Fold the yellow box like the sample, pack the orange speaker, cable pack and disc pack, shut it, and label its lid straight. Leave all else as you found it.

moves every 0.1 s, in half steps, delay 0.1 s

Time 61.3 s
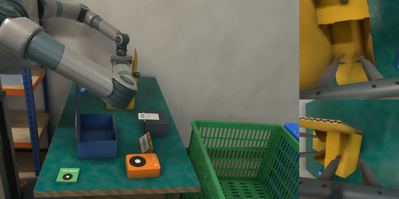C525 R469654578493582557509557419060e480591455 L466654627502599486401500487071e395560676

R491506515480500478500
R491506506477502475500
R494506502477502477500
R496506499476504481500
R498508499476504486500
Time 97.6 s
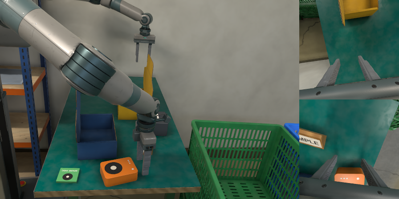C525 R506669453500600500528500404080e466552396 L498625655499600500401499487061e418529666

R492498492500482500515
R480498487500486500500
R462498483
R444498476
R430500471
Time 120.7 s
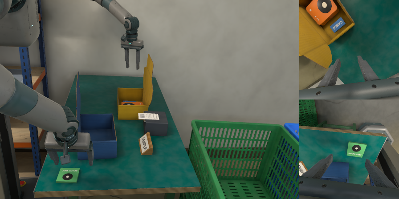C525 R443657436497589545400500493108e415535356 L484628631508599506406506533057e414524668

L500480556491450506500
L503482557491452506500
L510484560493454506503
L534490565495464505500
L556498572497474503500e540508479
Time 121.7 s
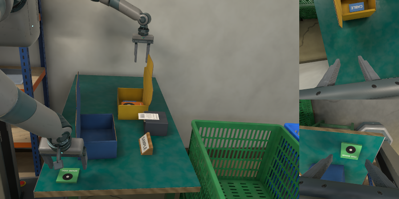C525 R439662438496589545400500493108e417538357 L496625654500600500401500487060e418525666

hold
L498498501500500500500
hold
hold
hold
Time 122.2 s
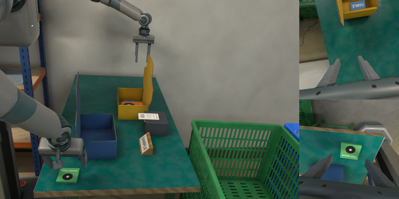C525 R438662438496589545400500493108e417538357 L497625655500600500401500487060e419526666

hold
hold
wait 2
R497520495 L498498501
R493538489
R493552489
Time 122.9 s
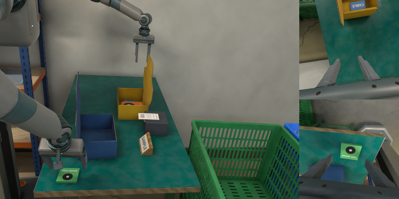C525 R438664438496589545400500493108e417539357 L497625655500600500401500487060e419526666

R496550493
R498536499
hold
hold
R498500501499502498496
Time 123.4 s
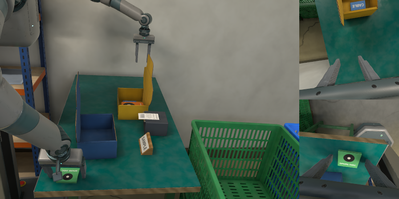C525 R438672437496589546400500493108e419544359 L497625655500600500401500487060e419526666

hold
R498498501499500498496
hold
R498498501500500500496
L498498501
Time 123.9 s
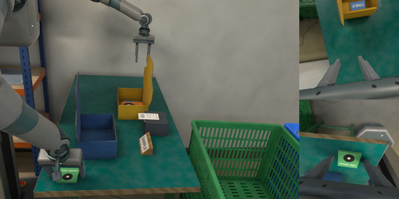C525 R438672436497589545400500493097e419544359 L497625655500600500401500487060e419526666

R498498501500500500496
hold
R498500501500500500496
hold
R498500501500500500496
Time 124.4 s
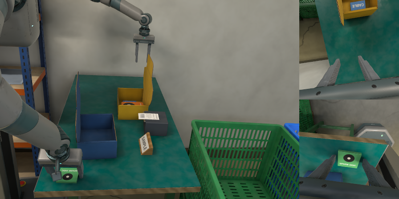C525 R438672436497589545400500493089e419544359 L497625655500600500401500487060e419526666

hold
R498498501500500500496
hold
R498498501500500500496
hold
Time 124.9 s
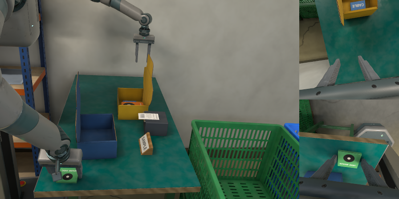C525 R438672437497589545400500493077e419544359 L497625655500600500401500487060e419526666

R498498501500500500496
hold
R498498501500500500496
hold
R498498501500500500496
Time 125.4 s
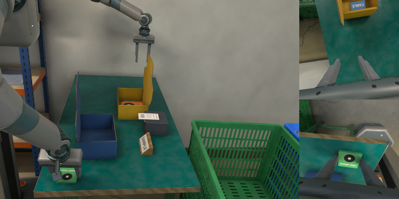C525 R438672437497589545400500493071e419544359 L497625655500600500401500487060e419526666

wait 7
R506470498
R520440497
R549412497
R577402500
R599404507
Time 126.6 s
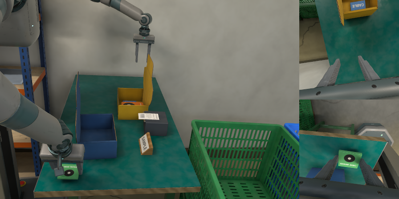C525 R441665436497589545400500493071e417540357 L497625655500600500401500487060e419526666

R614408509
R619412520
R618414531499502498500
R612420555499514498500
R604428578499526498500
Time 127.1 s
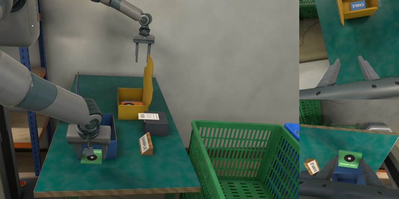C525 R463647438497589545400500493071e420535357 L497625655500600500401500487060e419526665

R591438602502538499500e565526532
R579446618502544499500
R569450627501546498500
R560452631499546498500
R552448633499546498500
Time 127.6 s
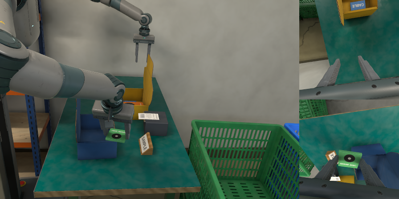C525 R482635457507589545401500516071e432540363 L497625655500600500401500487060e419526666

R544442633500548500500
R537436633502548499500e593550583
R529430631502550499500e598544594
R522426629502548499500
R516422628501548498500
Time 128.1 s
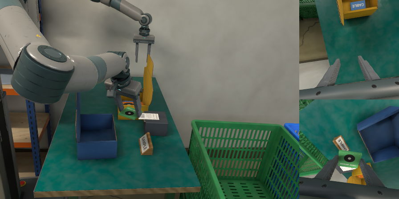C525 R491624483521589540412500547071e449550377 L497625655500600500401500487060e418526666

R511420625502548499500
R506418625500548500500e605528652
R506420625500548500500e603516667
R504426625500548500500e596510681
R502440626499550498500e583508689
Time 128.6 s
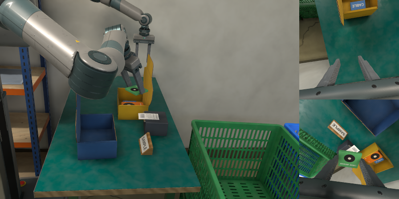C525 R494608509533589531432500573071e470556403 L497625655500600500401500487060e418526666

R498460625499550498500
R494484626499548498500
R490510625502542499500e533504678
R487540621502536499500e519504658
R483566616502528499500e511494642
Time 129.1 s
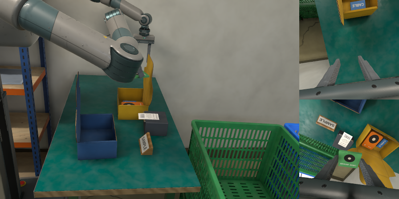C525 R495602534541589518459500591071e483559441 L497625655500600500401500487060e418526666

R480590605502524499500e494516626
R480604596501520498500
R478614589502518499500
R477618585502518499500
R477620583502518499500
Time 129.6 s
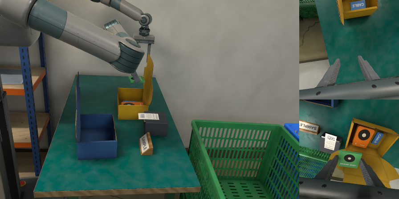C525 R492618556544589510476501597071e482563467 L497625655500600500401500487060e418526666

R477618578502516499500
R483608560502512499500
R488592539502508499500
R494562516
R495534503
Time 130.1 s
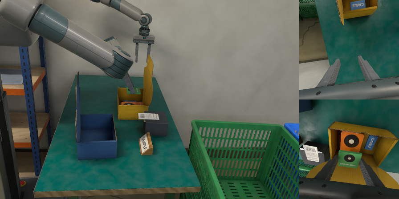C525 R488641571545589506487500599071e473575484 L497625656500600500401500487060e418526666

hold
hold
hold
hold
hold
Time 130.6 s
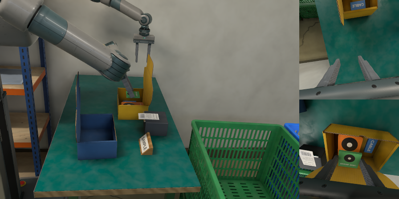C525 R488645572545589506488500599071e471578484 L497625655500600500401500488060e418526666

hold
R498498494
hold
hold
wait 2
R499526496
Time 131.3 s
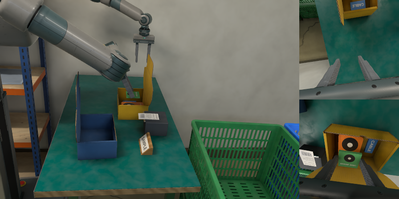C525 R488646572545589506488500599071e471578484 L497625655500600500401500487060e418526666

R500554494
R500570492
R498566494e484522502
R497554497500498500500e491512506
R498540499e496502509
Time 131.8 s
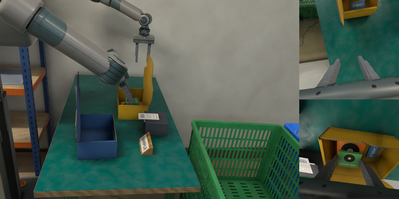C525 R488656571545589506488500599071e468582484 L497625655500600500401500487060e418526666

R498524499e500498508
R499512498500500500514
hold
hold
hold
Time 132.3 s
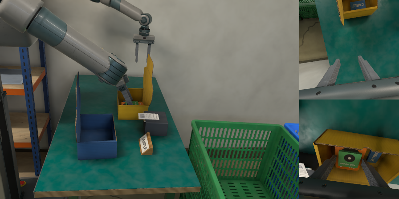C525 R488661571545589506487500599085e468582485 L497625655500600500401500487060e418526666

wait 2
R497466497 L500494484491500498500
R497432497 L502490468481500497500
R499394496 L503484449470500496500
R500376494500498500500 L506482436462500496500
R505386486497484503500 L506480430457500495500
R506410478491470506500 L508478428455498493500e496524501
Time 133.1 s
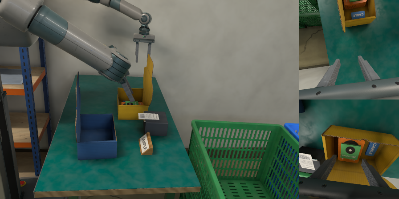C525 R488648571545589506487500599085e472577483 L498624649501599487401500488060e417527667

R511436470488458509500 L508476428455498493500
R512450466486454510497 L508476430455500493500
R512456466486452510500 L507478440461500494500
R512458466487452512500e536438455 L504484453470500496500
R511458464487452512500 L502488470
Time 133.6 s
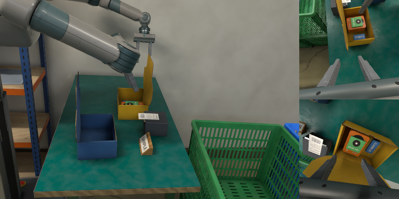C525 R490633566538592510462506592082e480565476 L500620636505590458401499487060e415532667

R511456464489452511496 L500492485491500498500
R511456462488452509500
R511456462488450509500
R511458462486450510500
R511456462487452512496
